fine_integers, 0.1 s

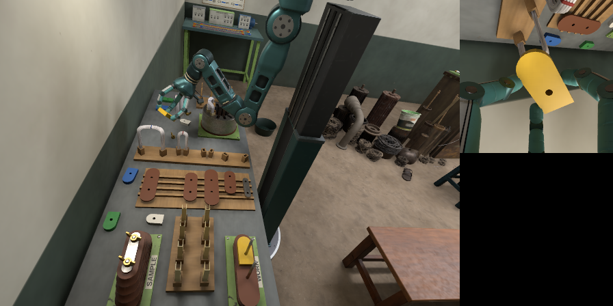R 445 3 208, 53 49 -70, -4 83 55, 48, tips 0 -28 152, 36 21 153, -24 14 152. Base. Camera 284 804 699, -12 -76 -64, -99 2 16
44500,279,20801,1648,24815,7617,4832,0,-2752,15224,3648,2106,15283,-2401,1386,15232,0,0,0

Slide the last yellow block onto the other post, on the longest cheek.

44054,5542,22294,4768,23056,9376,3332,0,-2628,15171,2949,1707,15125,-2268,1296,15170,-1,0,-4
